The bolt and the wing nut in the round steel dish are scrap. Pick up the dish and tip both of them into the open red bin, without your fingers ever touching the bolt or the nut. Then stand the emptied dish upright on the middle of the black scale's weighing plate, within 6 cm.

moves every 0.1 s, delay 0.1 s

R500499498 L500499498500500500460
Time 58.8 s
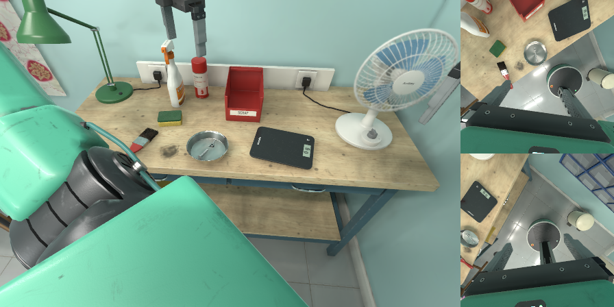C549 R584558301500600501565501424110e628517219 L475559378499600500566500424110e395518332

L503509496502501500460
L509524493505503500460
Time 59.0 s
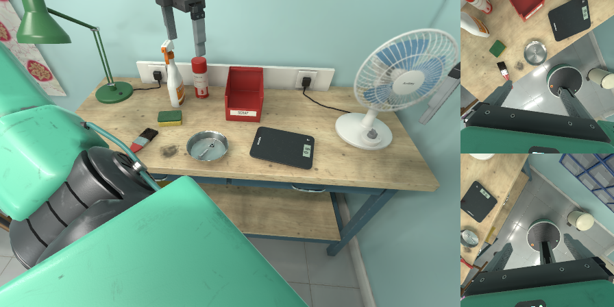C549 R584558301500600500565500424110e628517219 L476560378499600500565501424094e395518332

L513536491507504500460
L515543490508504500463
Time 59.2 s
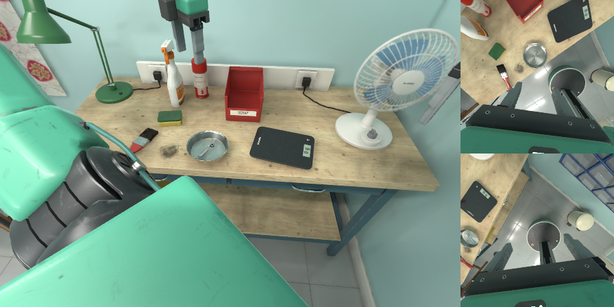C549 R584558301500600500565500424110e628517219 L479569376499600506563505422044e395521333

L515546489508504500500
L514548489507505499500
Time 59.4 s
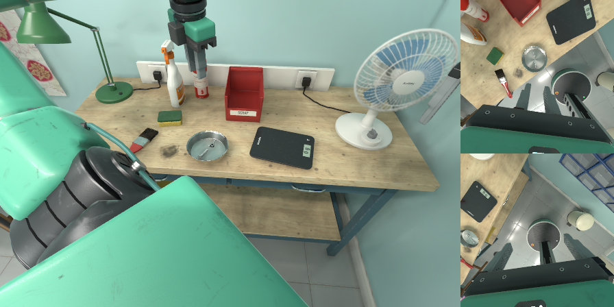C549 R584558301500600500565500424110e628517219 L482580374499599512560510421027e395524335

L513549489507504499500
L512549490507504499500
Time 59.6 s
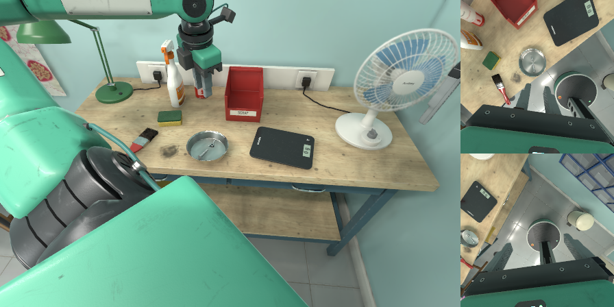C549 R584558301500600500565500424110e628517219 L484588373500599516558513420027e395525336

L511548492506504500500
L510549493506504500500
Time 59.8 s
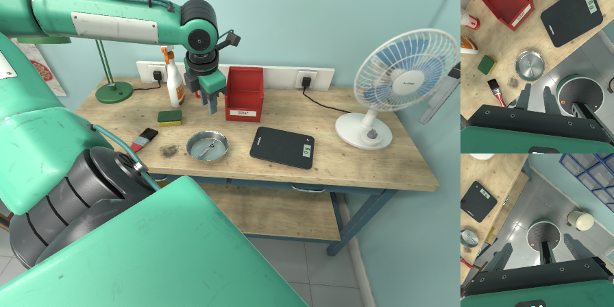C549 R584558301500600500565500424110e628517219 L487602371500598522555518418027e397531341

L509550495507504499500
L507549496507504499500
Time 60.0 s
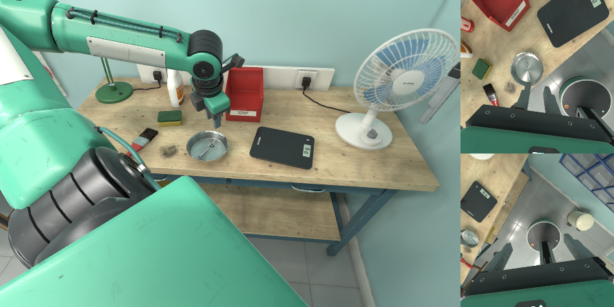C549 R584558301500600500565500424110e628517219 L489614370501596527552523418027e399537345

L505548499507503500500
L503547502507503500500
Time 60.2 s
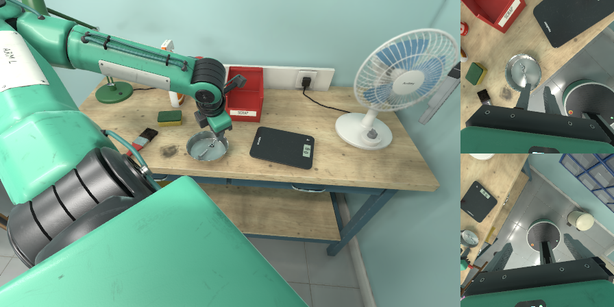C549 R584558301500600500565500424110e628517219 L490625370502595532550527418027e401545348

L501542504506503500500
L499535505505503500500
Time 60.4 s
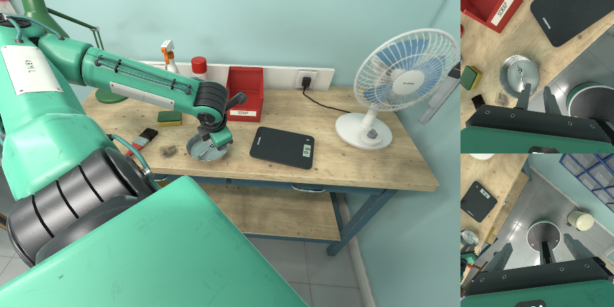C549 R584558301500600500565500424110e628516219 L491635371502593536548531418027e402552350

L498522504
L499508502
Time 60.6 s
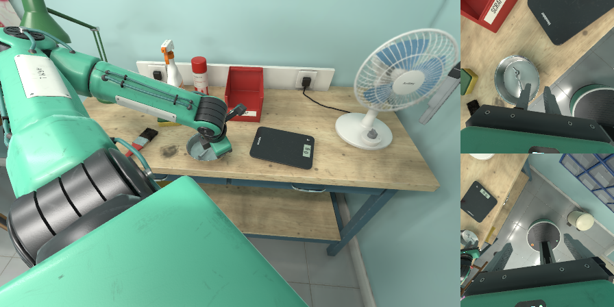C549 R584558301500600500565500424110e628516219 L490641372503593538547532418027e402555351

L500500499
hold
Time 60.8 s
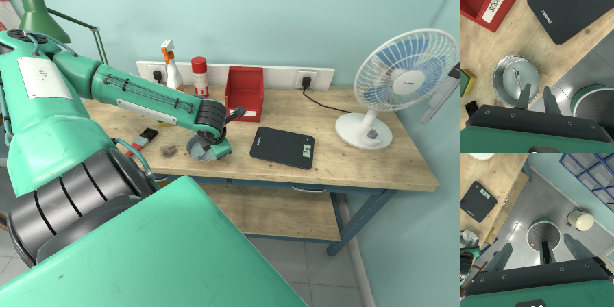C549 R584558301500600500565500424110e628516219 L490642372503592538546532418027e402556351

hold
hold
hold
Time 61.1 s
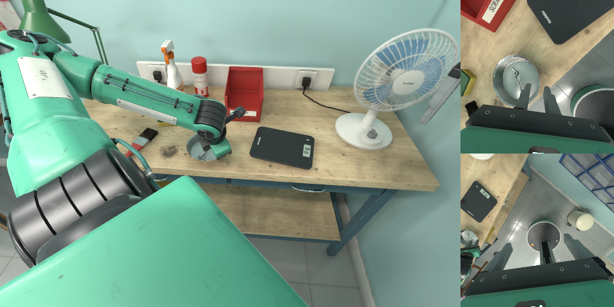C549 R584558301500600500565500424110e628516219 L490642372503592538546532418027e402556351

L499497498
hold
hold
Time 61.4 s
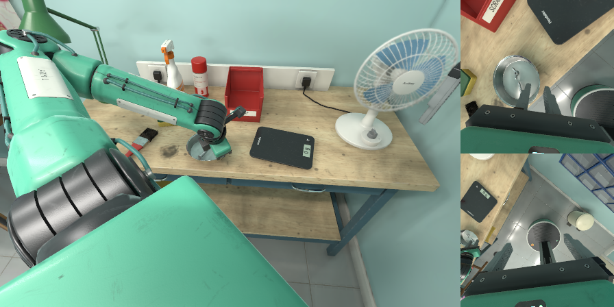C549 R584558301500600500565500424110e628517219 L490641372503592538547533418027e402556351

hold
L500509499501495499500
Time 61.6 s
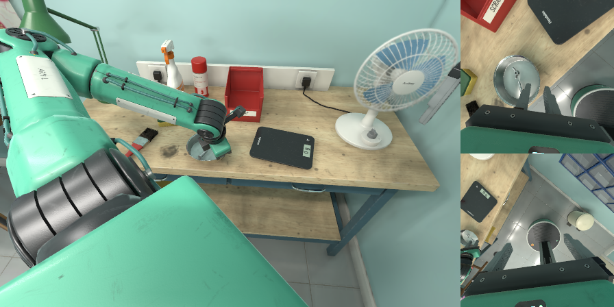C549 R584558301500600500565500424110e628517219 L490641372503592538546533418027e402555351

L499518500501491499500
L498521502500493499500
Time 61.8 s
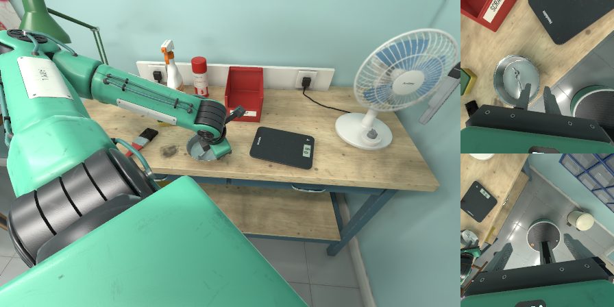C549 R584558301500600500565500424110e628517219 L490644372502592539551533420028e403561351

L497519504500496500500
L497516503
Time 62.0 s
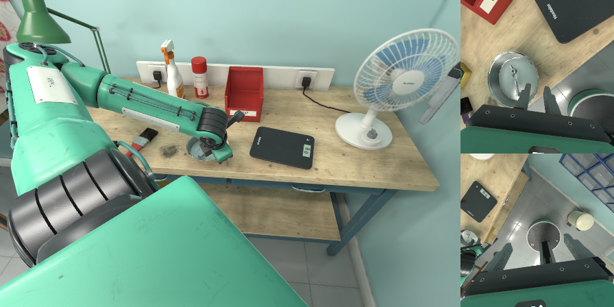C549 R584558301500600500565500424110e628517219 L490648373501592539554532422027e403563351

L497514502
L498511502
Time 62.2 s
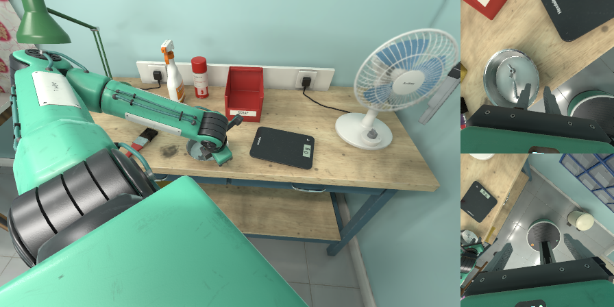C549 R584558301500600500565500424110e628516219 L489652374499592539555533423027e403566351

L498508502
L499504500
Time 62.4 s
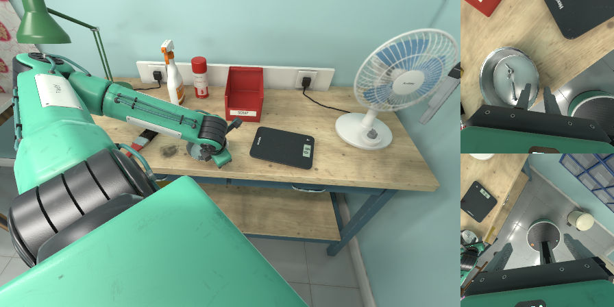C549 R584558301500600500565500424110e628516219 L488655375499592539555533423027e403568351

hold
hold
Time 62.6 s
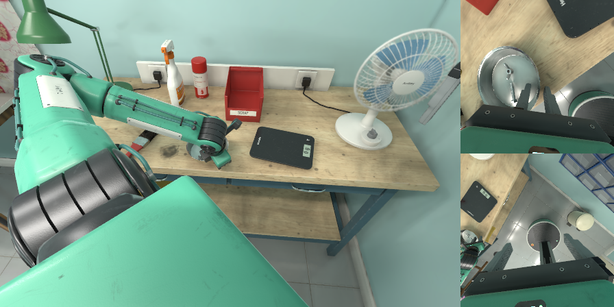C549 R584558301500600500565500424110e628516219 L488656375499592539555533423027e403568351

L500499499500500499473
hold
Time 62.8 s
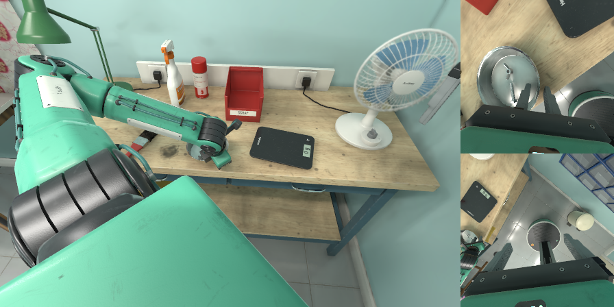C549 R584558301500600500565500424110e628516219 L488656375500592539555533423027e403568351

hold
hold
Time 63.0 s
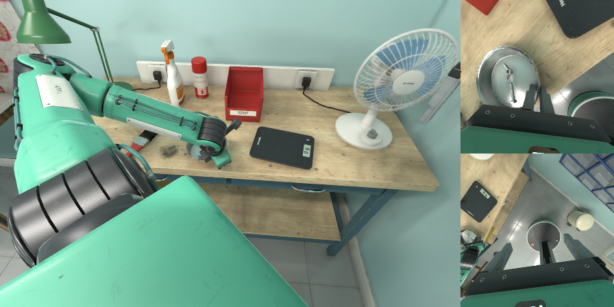C549 R584558301500600500565500424110e628516219 L488656375500592539555532423003e403568351

L499498498500500500500
L499491497
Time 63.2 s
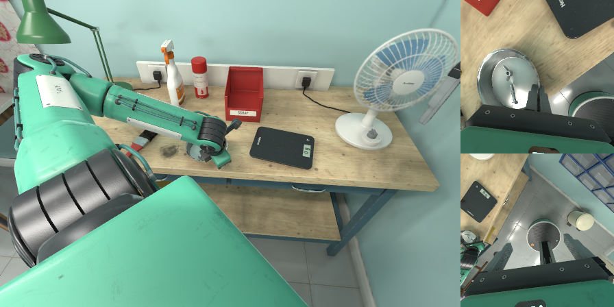C549 R584558301500600500565500424110e628517219 L488656375500592539555533423003e403568351

L499480497
L499465499
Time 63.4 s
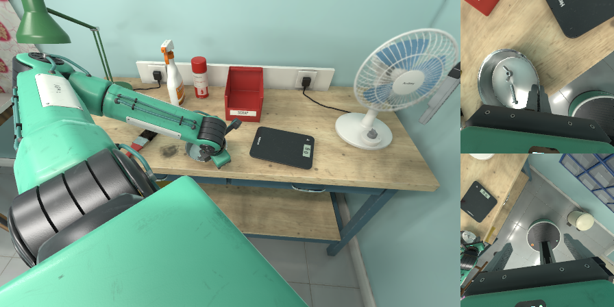C549 R584558301500600500565500424110e628516219 L488655374500592538555532423003e403566351

L499457499
L499470498
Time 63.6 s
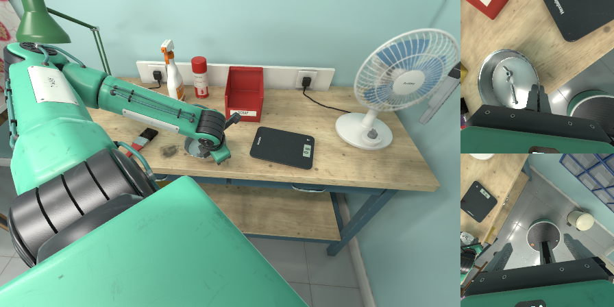C549 R584558301500600500565500424110e628516219 L488646374501592538555532423003e402556351

hold
hold
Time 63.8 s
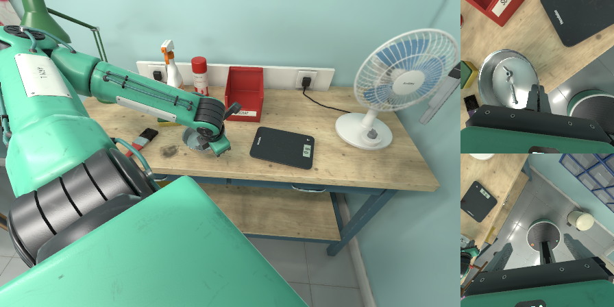C549 R584558301500600500565501424110e628517219 L488641375500592538555532423003e402554351

hold
hold
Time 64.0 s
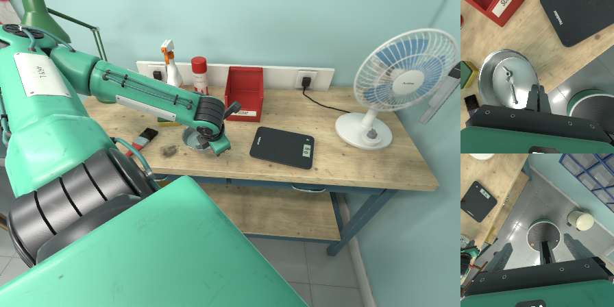C549 R584558301500600500565500424110e628516219 L488641375501592538555532423003e402554350

L500497498502500501500
L503490501502501501500
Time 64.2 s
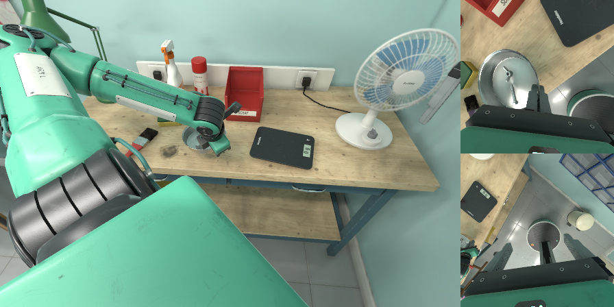C549 R584558301500600500565500424110e628516219 L488641374501592538555532423003e402554350

L509477508501502501500
L517468517501503501500
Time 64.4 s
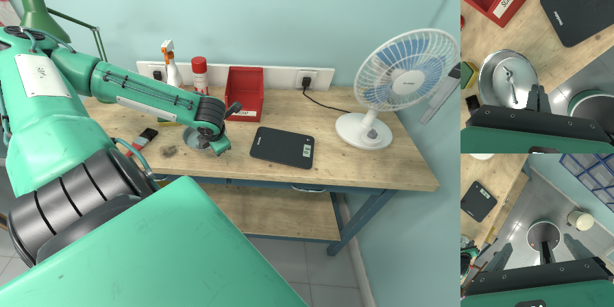C549 R584558301500600500565500424110e628516219 L489639376500592539554533423003e402555351

L524466524502503500500
L529467529502503499500
